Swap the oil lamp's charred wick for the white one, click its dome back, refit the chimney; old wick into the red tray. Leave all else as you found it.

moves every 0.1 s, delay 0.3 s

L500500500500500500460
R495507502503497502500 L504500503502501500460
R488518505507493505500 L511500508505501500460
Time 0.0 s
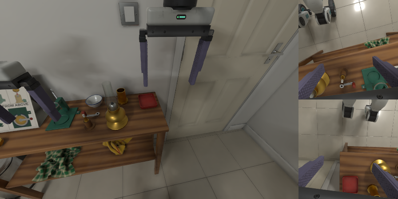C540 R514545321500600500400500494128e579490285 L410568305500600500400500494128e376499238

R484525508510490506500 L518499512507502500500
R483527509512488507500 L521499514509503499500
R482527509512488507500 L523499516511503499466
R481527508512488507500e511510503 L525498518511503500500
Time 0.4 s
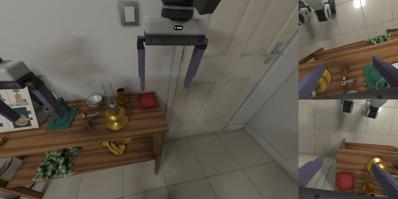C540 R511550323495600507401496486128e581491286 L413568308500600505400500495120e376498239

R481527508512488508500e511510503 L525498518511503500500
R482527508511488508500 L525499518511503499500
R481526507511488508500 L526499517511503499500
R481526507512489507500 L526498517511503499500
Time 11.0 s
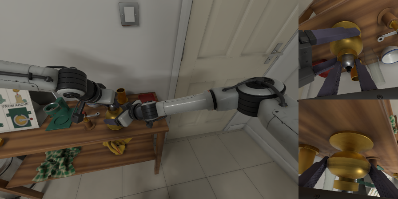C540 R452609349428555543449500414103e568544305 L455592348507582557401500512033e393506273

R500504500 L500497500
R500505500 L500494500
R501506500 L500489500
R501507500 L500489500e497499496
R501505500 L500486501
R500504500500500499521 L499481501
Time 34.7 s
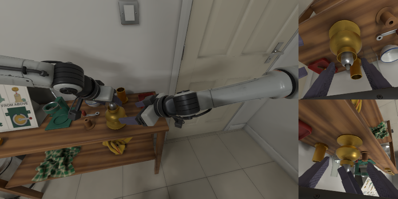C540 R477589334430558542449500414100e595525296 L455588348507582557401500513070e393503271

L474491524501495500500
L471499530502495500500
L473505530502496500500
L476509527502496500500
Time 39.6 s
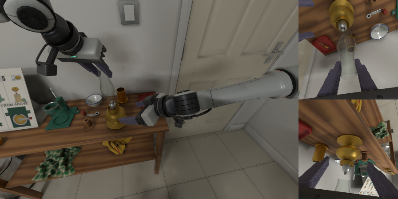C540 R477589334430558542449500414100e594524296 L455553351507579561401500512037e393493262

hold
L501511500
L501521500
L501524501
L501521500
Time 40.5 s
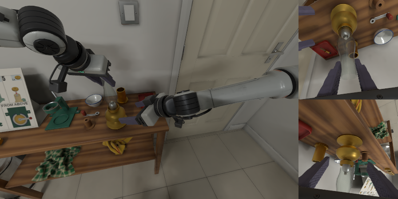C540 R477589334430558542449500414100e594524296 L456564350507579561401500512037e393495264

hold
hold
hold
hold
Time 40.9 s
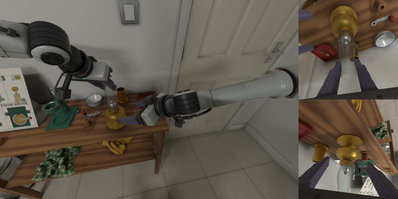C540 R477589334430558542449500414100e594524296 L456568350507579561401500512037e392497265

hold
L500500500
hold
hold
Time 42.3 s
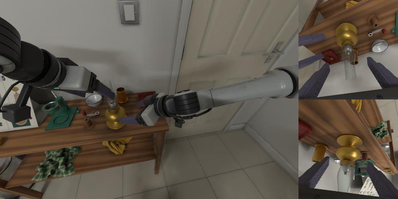C540 R477589334430558542449500414100e595524296 L453561327508578562401500512100e383495250

hold
hold
hold
hold
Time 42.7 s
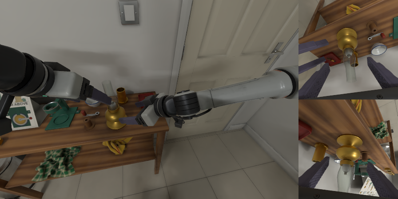C540 R477589334430558542449500414100e595524296 L452561322508579561401500512100e381496247

hold
hold
hold
hold
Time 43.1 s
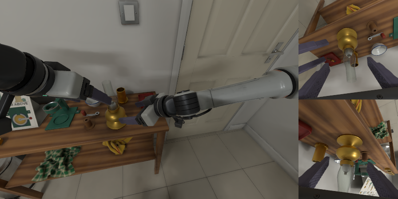C540 R477589334430558542449500414100e595524296 L452561322508579561401500512100e381496247

hold
hold
hold
hold
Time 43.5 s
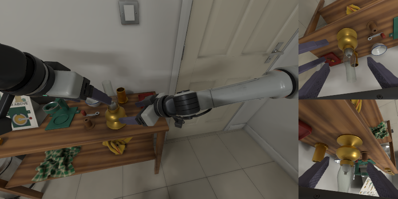C540 R477589334430558542449500414100e594524296 L452561322508579561401500512100e381496247

done
